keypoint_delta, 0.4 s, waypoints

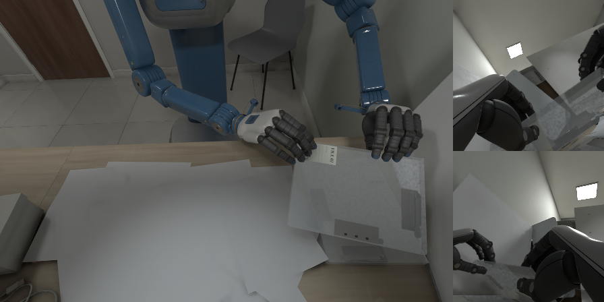R 194 472 398, 78 36 -50, 15 -90 -41, 14, tips 23 46 177, 30 81 178, 6 80 178, -18 77 172, -39 78 155. L 376 478 371, -31 35 -89, 12 94 33, 13, tips 23 -49 176, 30 -84 178, 6 -83 178, -18 -82 173, -39 -81 155. Camera 1358, -4 77 64, 100 5 0

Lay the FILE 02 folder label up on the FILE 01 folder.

R506505499501490495498514506t494525491i500485495m500491495r500500501l500500500 L508507499501486495503509504t497479493i499518493m500507496r501502498l500500500
